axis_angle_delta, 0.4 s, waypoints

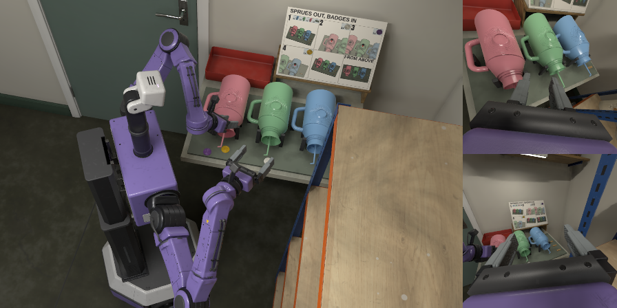R 381 -215 481, 81 59 -7, 59 -78 20, 94. L 410 108 234, 72 28 -64, 49 -85 18, 40. Base. Camera -5 -954 1777, 20 50 -84, 95 -32 4

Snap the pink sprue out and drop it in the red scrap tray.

right position: 0.0 0.0 0.0; rotation: 0.18 -0.43 0.89 0.1
left position: -4.4 0.0 -11.1; rotation: -0.23 -0.01 0.97 30.5
base: 0.0 0.0 0.0
